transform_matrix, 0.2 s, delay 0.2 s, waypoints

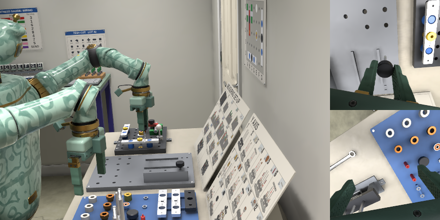R 448 -239 167, -1 0 -100, 17 99 0, 110. L 478 297 130, 0 0 -100, 20 98 0, 26. Base. Camera 785 -1147 599, -15 95 -27, 99 14 -6
right matrix: -0.985 0.172 -0.006 0.448 0.172 0.985 0.003 -0.239 0.006 0.002 -1.000 0.167; gripper: 0.110
left matrix: -0.979 0.203 -0.002 0.478 0.203 0.979 -0.002 0.297 0.001 -0.002 -1.000 0.130; gripper: 0.026
base: 0.000 0.000 0.000

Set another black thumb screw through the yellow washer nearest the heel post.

right matrix: -0.985 0.172 -0.005 0.447 0.172 0.985 0.002 -0.239 0.006 0.001 -1.000 0.167
left matrix: -0.999 0.047 -0.002 0.463 0.047 0.999 -0.002 0.324 0.002 -0.002 -1.000 0.131; gripper: 0.000
